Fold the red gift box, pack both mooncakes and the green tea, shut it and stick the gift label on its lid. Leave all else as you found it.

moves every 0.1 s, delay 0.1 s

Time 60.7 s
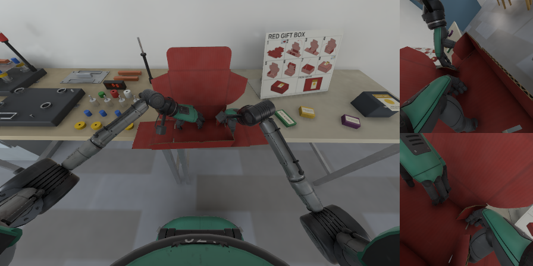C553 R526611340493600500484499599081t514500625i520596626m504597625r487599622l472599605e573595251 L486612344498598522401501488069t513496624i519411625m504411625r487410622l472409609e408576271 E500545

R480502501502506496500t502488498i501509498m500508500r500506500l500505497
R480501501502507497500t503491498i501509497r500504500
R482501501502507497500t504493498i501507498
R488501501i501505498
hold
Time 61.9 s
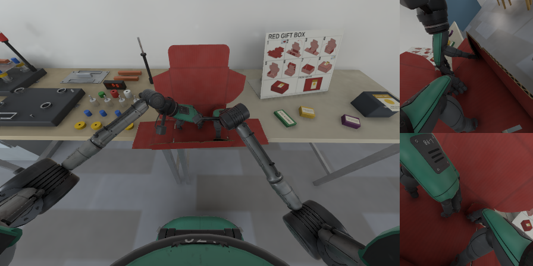C553 R516612340499600504495496600096t516486622i521606624m504606625r487607622l472603603e566596253 L486612344498598522401501488069t513495624i519411625m504411625r487410622l472409609e408576271 E500545

hold
hold
Rt499500500
hold
hold
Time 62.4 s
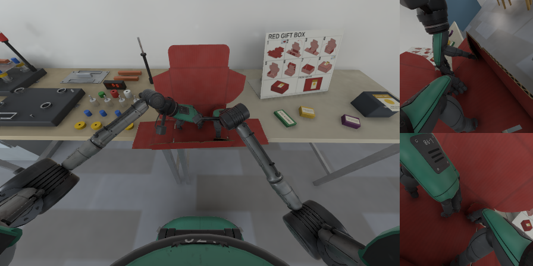C553 R516612340499600504495496600096t516488623i521606624m504606625r487607622l472603603e566596253 L486612344498598522401501488069t513495624i519411625m504411625r487410622l472409609e408576271 E500545

hold
hold
hold
R508486501503499500500t500505501i500495501m500495500r500494500l500495503 Li502499500m500499500l500499500
R516472502506497500500t500510501i500488501m500489500r500489500l500490505 Lt502503501i502496501m500496501r500497500l500497499
R515466502504494500500t500512501i500489500m500488500r500488500l500490505 Lt502507501i502493501m500493501r500494500l500494498
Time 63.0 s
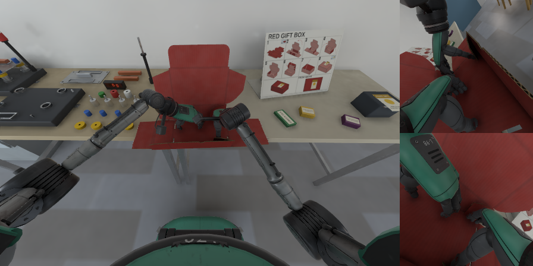C553 R518608340499600507494493600095t515492624i521600626m504603625r487603622l472600605e569596252 L486612344498598522401501488069t513495624i519411625m504411625r487410622l472409609e409576271 E500545

R507468501501491500500t500510500i500493499m500489500r500489500l500496502 Lt502508500i502492500m500493500r500493500l500494497
R502471501497487500500t500504500i500499499m500495500r500495500l500498501 Lt502509499i502490499r500496500
R500474501495484499500t500499500m500500499r500497500 Lt503510499i503493499
R500481501496483499500t501514500i500492500m500497500 Lt504509499i503493499
R500488500497482499500t501527498i500485500m500493500 L497510499499498501500t505508500
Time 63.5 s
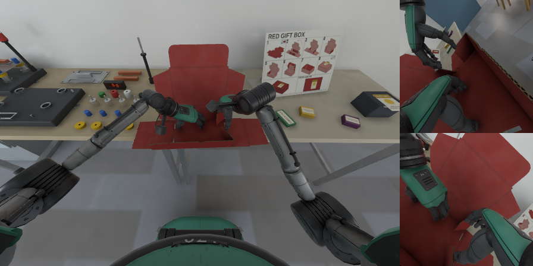C553 R521592340498600506473494596074t515502625i521591625m504592625r487591622l472592608e572591260 L486612343498598522401501489083t513502624i520403625m504403625r487403622l473406607e408576271 E500545

R499493499498482499500t501529497i500484500m500491500 L495500494500492502500i502498500
R498496499500483499500t499488500i500506500m500501500 L494489490501485502500t504503500
R497497498501483499500t499478501 L491481490502481501500t502500500i501503501
R496497495501483498500 L488481491501481499500t499491502i499506501m500502500
R494497494501483498500 L482486494499481498500t498496500i499503500m501500500
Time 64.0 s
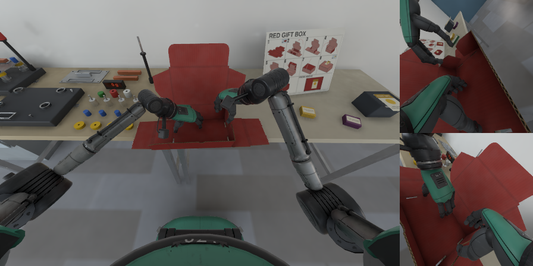C553 R520589339499600504444496583065t515508625i521588626m504589625r487590622l472592608e576588262 L483607339492597523405500468090t517507624i522401625m504403625r487403622l473406607e403576266 E500545

R492498495502483497500 L476491497496481498500t498494501i499503501m500501500
R492499496503482497500 L471494499494481498500t499491501i499504501m500502500
R491500495503482497500 L468495499492482497500t499501500i500499500m500499500
R491500494504483497500 L466496498493483496500t500504499i500498499
R490499493505483497500 L465496497495484494500
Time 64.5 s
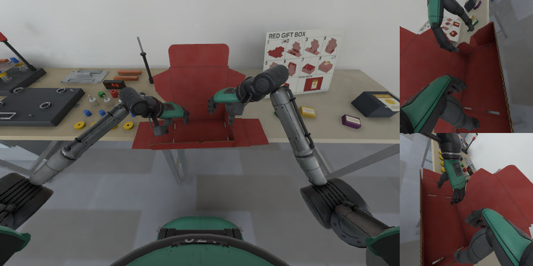C553 R516589336503600509421497561070t515504624i521589625m504589625r487590622l472592608e577586265 L469603338491599511422500438080t515499625i521405626m504404625r487403622l473406607e395574259 E500545

R489499493506483497500 L466497494497484492500
R490500494506484497500 L468497493499485491500
R493500496504490498500 L468499491501486489500
R497500498 L468500489504487487500
L469500487506488486500
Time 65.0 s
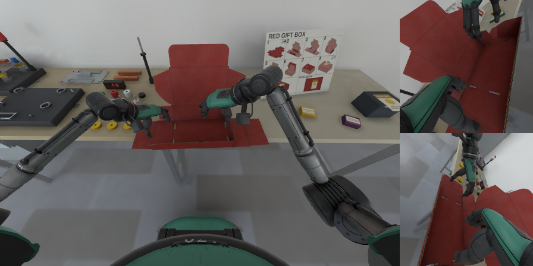C553 R512588334504598519408497539070t515504624i521589625m504589625r487590622l472592608e578586265 L452602334506599508442510419085t515503624i521403625m504403625r487403622l473406607e383568242 E500545

L472499487506490486500
L483499492504494491500
hold
hold
L501501500
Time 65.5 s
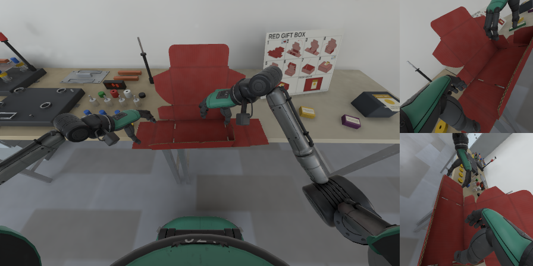C553 R512588334504598519408496540070t515504624i521589625m504589625r487590622l472592608e578586265 L444601330521596517455525414085t515503624i521403625m504403625r487403622l473406607e377560231 E500545

hold
hold
R500499499 L500500499
R501499498 L500500499
hold
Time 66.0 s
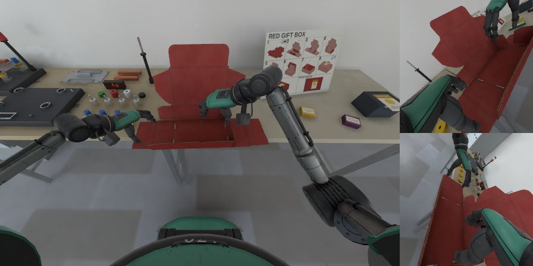C553 R512588334504598519408496540070t515504624i521589625m504589625r487590622l472592608e578586265 L444601330520596517455524414085t515503624i521403625m504403625r487403622l473406607e377560231 E500545

hold
hold
R497521507501495498500
R495542514502490497500 L500501497
R495547514502490497500 L503503483502501499500
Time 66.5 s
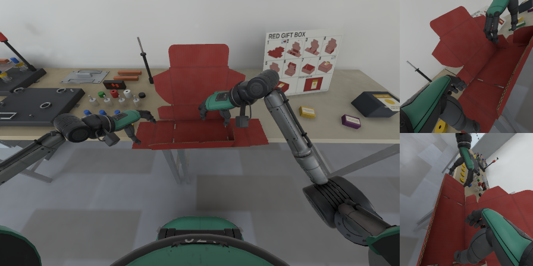C553 R511596336505598520406498533070t515504624i521589625m504589625r487590622l472592608e578586264 L444602330520597517455524414085t515503624i521403625m504403625r487403622l473406607e376560230 E500545

R497538511502493498500 L507504468505503497500
R497531507502495498500 L517506464506503497500
R499527503 L531508474505502497500
R500522500 L534509490503500498500
R501517500 L526507505502500499500
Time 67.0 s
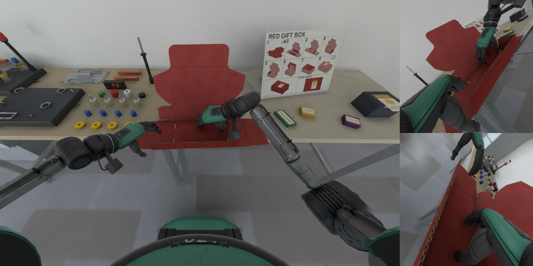C553 R510612340506597523403500526070t515504624i521589625m504589625r487590622l472592608e578588262 L455605317525594524454533418085t515503624i521403625m504403625r487403622l473406607e379564220 E500545

R500512500 L514504517
L505502528
R501511501i501502500 L501501534
L501501534
Rt501501500 L506501530499499500500
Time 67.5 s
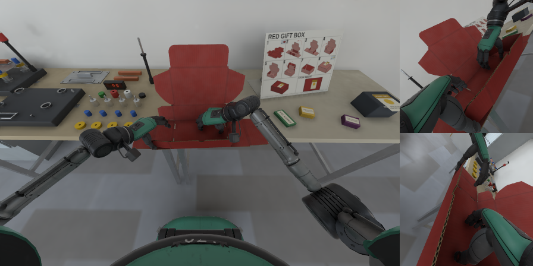C553 R510613340504597524403498526070t514503624i520587625m504589625r487590622l472592608e578589261 L459606331525594524454534418086t516504624i521403625m504403625r487403622l473406607e384573232 E500545

Ri502504501 L513502527497496501500t499499500
L521503522494494503500t499498500
Rt501502500 L527504515491492504500
Rt501502500i502505500 L531504508490490505500
L534504502491488505500t501498501
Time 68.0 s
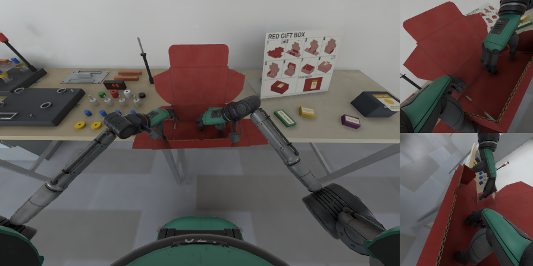C553 R510613340504597524403497526070t515504624i521588626m504589625r487590622l472592608e578589261 L469608339518597515462521410085t514503624i521403625m504403625r487403622l473405607e399585246 E500545

Ri502505500 L521501498492490505500
Rt501502501i502505500 L497498497491496503500
Ri502505500 L472495497490502500500t503500500
Ri502505500 L454493497490505498500
L445493499491506497500t501501500
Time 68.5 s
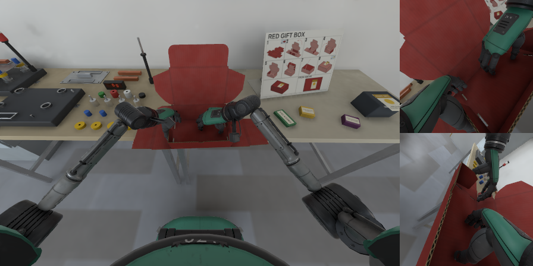C553 R510613340504597524403498526069t515505625i521588625m504589625r487590622l472592608e578589261 L464606337514599500466505406084t516502625i521403625m504403625r487403622l473405607e399583250 E500545

Rt501501500 L443496501492506495500e472481487
Ri502506500 L444499506493505493500t499501500
L446501512494504490500
L458502524496503490500
Ri502506500 L476503537497502492500
